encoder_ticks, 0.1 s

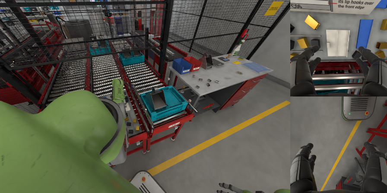R joints 19 -39 66 91 110 160 0, 354 -292 178, 0 0 -100, 0 100 0, 126, tips 18 -74 147, 18 74 147, -18 74 147, -18 -74 147. L joints 55 26 37 27 146 106 -24, 401 656 108, 2 5 -100, 43 90 5, 100, tips 18 58 147, 18 -58 147, -18 -58 147, -18 58 147. Torso joints 803. Base. Head 43 46. Camera 92 57 851, 51 47 -72, 68 -73 0
2267,1602,2794,3078,3297,3864,2053,126,18,-74,147,18,74,147,-18,74,147,-18,-74,147,2672,2341,2473,2359,3709,3252,1779,100,18,58,147,18,-58,147,-18,-58,147,-18,58,147,803,0,0,2048,2537,2569

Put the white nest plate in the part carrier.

2267,1599,2800,3077,3291,3871,2048,126,18,-74,147,18,74,147,-18,74,147,-18,-74,147,2672,2341,2471,2367,3706,3258,1776,101,18,58,148,18,-59,147,-18,-59,147,-18,59,147,794,0,0,2048,2537,2569
